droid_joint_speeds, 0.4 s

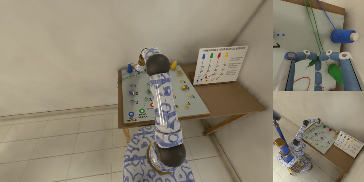R joints -7 45 -10 75 28 45 9, 700 61 829, 31 22 -92, 87 -45 19, 9, tips 0 -13 132, 10 5 131, -12 6 132. Torso joints 412. Base. Head -7 51. Camera 15 142 1430, 62 -7 -78, -11 -99 0

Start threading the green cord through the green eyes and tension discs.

[-0.03, -0.02, -0.24, 0.20, 0.02, -0.15, 0.46, 1.00, 0.000, 0.000, 0.000, 0.000, 0.000, 0.000, 0.000, 0.000, 0.000, 0.000, 0.000, 0.000, 0.000, 0.00, 0.00]
